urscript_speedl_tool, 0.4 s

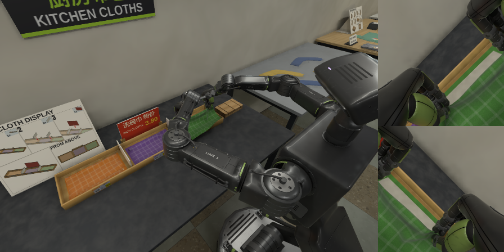R 96 649 905, -2 100 2, -75 -3 66, 1, tips 15 29 124, 21 44 123, 5 46 125, -13 47 122, -28 49 109. L -31 652 808, -2 100 2, 43 2 -90, 0, tips 15 -33 124, 20 -45 124, 4 -44 124, -13 -47 122, -28 -49 109. Base. Camera 764, -1 66 75, 100 2 0

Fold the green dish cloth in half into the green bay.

speedl(in_tool([-0.016, 0.080, 0.098, -0.14, -0.03, -0.01]), a=5) # right
rq_move(255) # right
set_thumb([0.000, 0.000, 0.000]) # right
set_index([0.000, 0.000, 0.000]) # right
set_middle([0.000, 0.000, 0.000]) # right
set_ring([0.000, 0.000, 0.000]) # right
set_little([0.000, 0.000, 0.000]) # right
speedl(in_tool([-0.016, -0.078, 0.099, 0.13, -0.04, 0.00]), a=5) # left
rq_move(255) # left
set_thumb([0.000, 0.000, 0.000]) # left
set_index([0.000, 0.000, 0.000]) # left
set_middle([0.000, 0.000, 0.000]) # left
set_ring([0.000, 0.000, 0.000]) # left
set_little([0.000, 0.000, 0.000]) # left
set_base([0.000, 0.000, 0.000])
